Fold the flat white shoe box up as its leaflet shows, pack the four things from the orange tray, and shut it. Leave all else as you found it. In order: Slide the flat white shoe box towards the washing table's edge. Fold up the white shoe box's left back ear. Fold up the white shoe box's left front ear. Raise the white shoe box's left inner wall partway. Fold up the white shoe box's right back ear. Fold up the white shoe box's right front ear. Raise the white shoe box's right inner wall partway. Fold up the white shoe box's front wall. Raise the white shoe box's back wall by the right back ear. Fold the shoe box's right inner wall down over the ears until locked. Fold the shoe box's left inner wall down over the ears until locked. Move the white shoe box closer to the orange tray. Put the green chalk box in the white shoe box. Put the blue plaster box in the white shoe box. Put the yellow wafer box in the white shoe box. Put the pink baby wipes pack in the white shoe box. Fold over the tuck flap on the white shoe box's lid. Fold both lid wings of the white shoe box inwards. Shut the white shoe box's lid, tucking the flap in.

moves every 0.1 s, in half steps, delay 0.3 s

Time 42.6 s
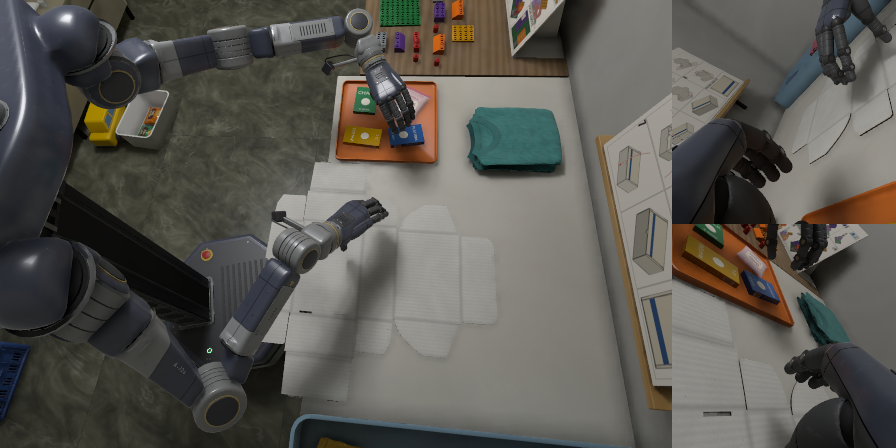C567 R492712334526596510562476575096t515488623i521606624m504606625r487607622l472604602e425689244 L516700398537584461483548586045t515483624i521423625m504423625r488423622l472420609e421665431

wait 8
B497500495
B486500482
B473501464
B462502449
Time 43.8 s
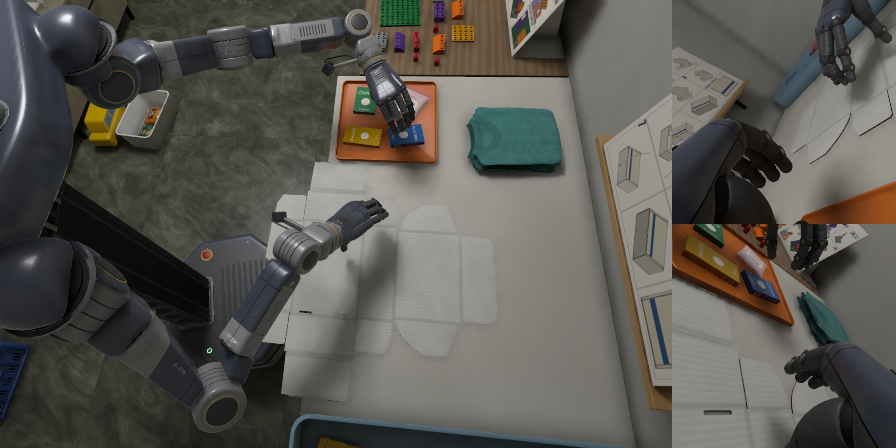C567 R492712334526596510562476575096t515488623i521606624m504606625r487607622l472604602e424689244 L516700397537584461483547586045t515483624i521423625m504423625r488423622l472420609e421665431

B457502442
B457502443
B463501451
B475501466
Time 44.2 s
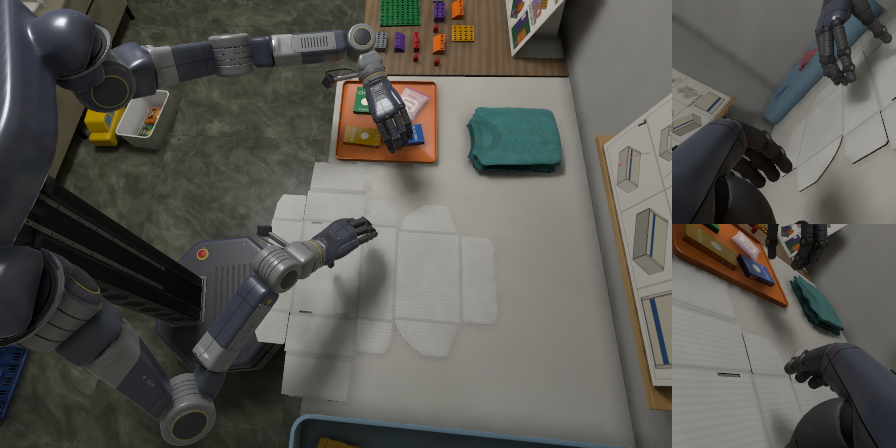C567 R479712317526596506570476567096t515488623i521606624m504606625r487607622l472604602e397689235 L511700378532584457493548588045t515483624i521423625m504423625r488423622l472420609e419665421

B489501484
hold
hold
R498500499
